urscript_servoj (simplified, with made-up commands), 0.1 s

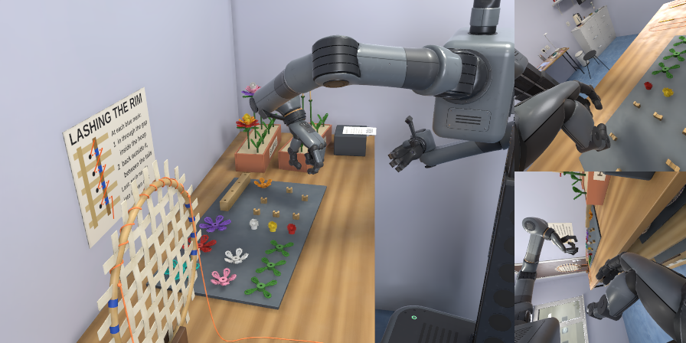R joints -43 15 -10 111 -75 83 -160, 217 -57 941, -34 83 44, 64 55 -53, 50, tips 17 13 124, 27 79 125, 6 80 125, -16 80 121. L joints 91 69 -106 96 -68 97 27, 425 262 967, 5 11 -99, 98 -21 3, 15, tips 17 -24 108, 26 -68 109, 6 -43 75, -13 -40 67. Torso joints 683. Base. Camera -25 1328 1491, 45 -79 -41, -88 -47 -5
right: servoj([-0.7548, 0.2670, -0.1770, 1.9314, -1.3142, 1.4413, -2.7983])
right: rq_move(122)
right: set_thumb([0.017, 0.013, 0.124])
right: set_index([0.027, 0.079, 0.125])
right: set_middle([0.006, 0.080, 0.125])
right: set_ring([-0.016, 0.080, 0.121])
left: servoj([1.5795, 1.2126, -1.8566, 1.6741, -1.1788, 1.6974, 0.4766])
left: rq_move(215)
left: set_thumb([0.017, -0.024, 0.108])
left: set_index([0.026, -0.068, 0.109])
left: set_middle([0.006, -0.043, 0.075])
left: set_ring([-0.013, -0.040, 0.067])
set_torso([0.683])
set_base([0.000, 0.000, 0.0000])

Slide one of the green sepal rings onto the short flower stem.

right: servoj([-0.7554, 0.2670, -0.1767, 1.9323, -1.3138, 1.4417, -2.7984])
right: rq_move(121)
right: set_middle([0.006, 0.081, 0.125])
left: servoj([1.5694, 1.3190, -1.9041, 1.6898, -1.2950, 1.7349, 0.2461])
left: set_index([0.025, -0.068, 0.109])
left: set_middle([0.006, -0.043, 0.074])
left: set_ring([-0.013, -0.040, 0.066])
set_base([0.000, 0.000, -0.0001])
